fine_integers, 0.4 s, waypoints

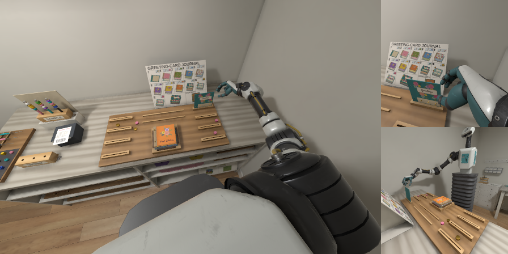R 566 -477 185, 42 53 -74, 90 -34 27, 26, tips 15 26 124, 24 68 125, 6 67 125, -10 40 66, -21 39 60. Base. Head -25 55. Camera 57 -37 733, 52 -24 -82, -42 -91 0
56616,-47698,18507,-21968,-16928,-10409,2638,1511,2604,12417,2399,6761,12529,627,6723,12481,-980,3985,6587,-2100,3939,5959,0,0,0,-4376,9602

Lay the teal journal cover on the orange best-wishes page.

60058,-48146,18058,-22184,-14911,-11996,2619,1498,2618,12416,2406,6846,12533,627,6863,12541,-984,3976,6511,-2129,3922,5810,-23,-9,-8,-4373,9599
